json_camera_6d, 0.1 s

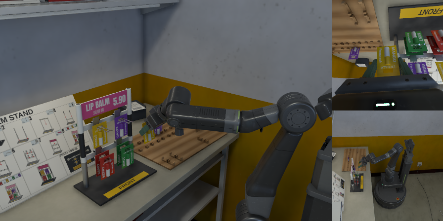R -67 72 1215, -50 48 73, -67 33 -67, 59. Base. Camera 708, 1 -92 -38
{"arm": {"position": [-0.067, 0.072, 1.215], "rotation": [0.559, 0.815, -0.154, -0.665, 0.329, -0.670], "gripper": 0.059}, "base": [0.000, 0.000, 0.000]}

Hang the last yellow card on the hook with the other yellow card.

{"arm": {"position": [-0.075, 0.084, 1.162], "rotation": [0.577, 0.800, -0.167, -0.663, 0.339, -0.668], "gripper": 0.055}, "base": [0.000, 0.000, 0.000]}
